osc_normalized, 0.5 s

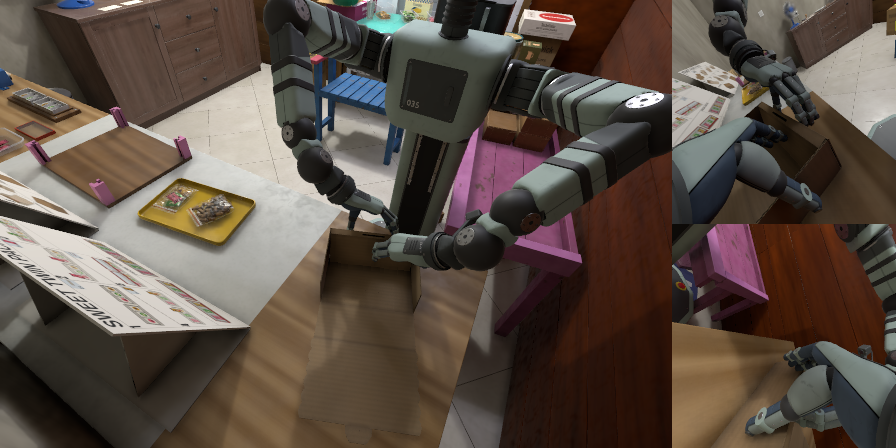R 456 24 854, 17 29 -94, -56 82 15, 81, tips 14 -10 103, 17 88 104, 3 89 106, -9 90 102. L 484 109 856, -31 -11 -95, -17 98 -5, 81, tips 13 10 104, 16 -78 107, 3 -89 106, -10 -89 102. Base. Camera 911 186 1380, -60 -33 -73, -51 86 3

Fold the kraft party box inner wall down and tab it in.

[0.000, 0.000, 0.000, 0.000, 0.000, 0.000, -1.00, -0.006, 0.000, 0.001, 0.000, 0.000, 0.000, 0.000, 0.000, 0.000, -0.006, -0.008, 0.002, -0.032, -0.012, 0.008, 0.000, 0.000, 0.000, -1.00, 0.000, 0.000, 0.000, 0.014, -0.055, -0.023, 0.000, 0.000, 0.000, 0.000, 0.000, 0.000, 0.000, 0.000, 0.000]
